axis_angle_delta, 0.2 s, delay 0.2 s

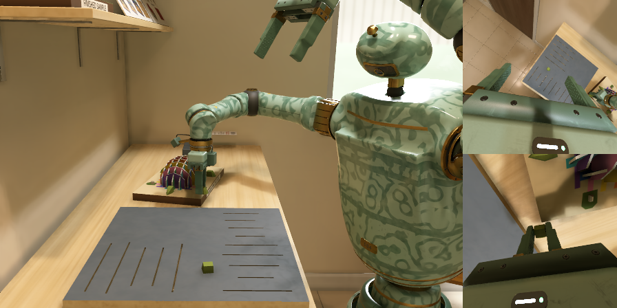R 476 -379 59, 1 1 -100, -61 -80 -1, 23. L 522 107 473, 53 0 -85, 0 -100 0, 110. Base. Camera 916 751 490, -42 -87 -26, -90 43 2

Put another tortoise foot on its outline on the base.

right position: -2.8 -8.4 0.2; rotation: 0.01 0.21 0.98 0.7; gripper: 0.0
left position: 0.0 0.0 0.0
base: 0.0 0.0 0.0
